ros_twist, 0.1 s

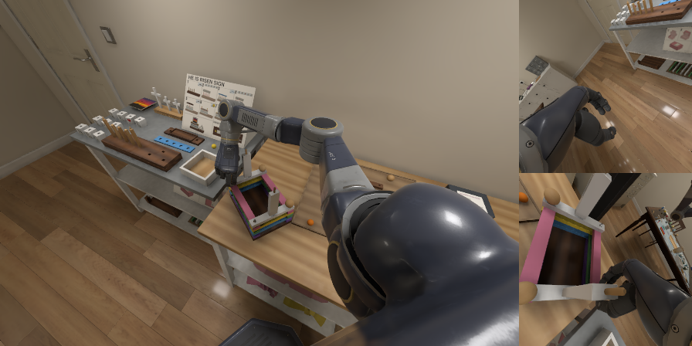R 556 -236 124, 19 2 -98, -80 58 -14, 26, tips 15 27 124, 24 66 126, 6 69 125, -10 40 66, -21 39 59. L 386 411 250, 0 0 -100, -99 -17 0, 32, tips 15 -23 124, 23 -70 125, 7 -70 125, -10 -40 66, -22 -39 59. Base. Head -34 46. Camera 100 -44 651, 57 -39 -72, -56 -83 0

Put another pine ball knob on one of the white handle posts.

right_twist: {linear: {x: 0.000, y: 0.000, z: 0.000}, angular: {x: 0.00, y: 0.00, z: 0.00}}
right_gripper: {position: 0.009}
right_thumb: {thumb_x: 0.009, thumb_y: 0.042, thumb_z: -0.011}
right_index: {index_x: -0.009, index_y: -0.020, index_z: -0.010}
right_middle: {middle_x: 0.000, middle_y: -0.018, middle_z: -0.013}
right_ring: {ring_x: 0.000, ring_y: 0.001, ring_z: -0.030}
right_little: {little_x: 0.004, little_y: -0.001, little_z: -0.023}
left_twist: {linear: {x: 0.000, y: 0.000, z: 0.000}, angular: {x: 0.00, y: 0.00, z: 0.00}}
left_gripper: {position: 0.032}
left_thumb: {thumb_x: 0.000, thumb_y: 0.000, thumb_z: 0.000}
left_index: {index_x: 0.000, index_y: 0.000, index_z: 0.000}
left_middle: {middle_x: 0.000, middle_y: 0.000, middle_z: 0.000}
left_ring: {ring_x: 0.000, ring_y: 0.000, ring_z: 0.000}
left_little: {little_x: 0.000, little_y: 0.000, little_z: 0.000}
cmd_vel: {linear: {x: 0.000, y: 0.000}, angular: {z: 0.00}}
head: {pan: 0.00, tilt: 0.00}
